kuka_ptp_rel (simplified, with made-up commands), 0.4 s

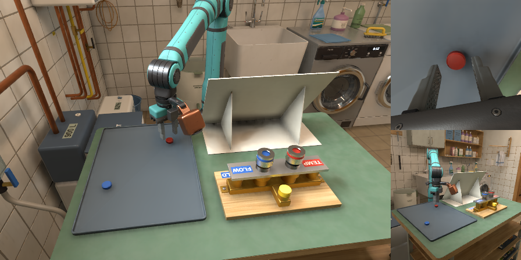R joints 29 -9 118 0 71 -61, 487 -233 877, 0 0 -100, -54 84 0, 42. Base. Camera 1201 -222 1392, -81 10 -58, 12 99 0

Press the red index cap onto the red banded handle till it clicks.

PTP_REL {A1 -0.01, A2 0.49, A3 1.39, A4 0.00, A5 -1.88, A6 0.01}
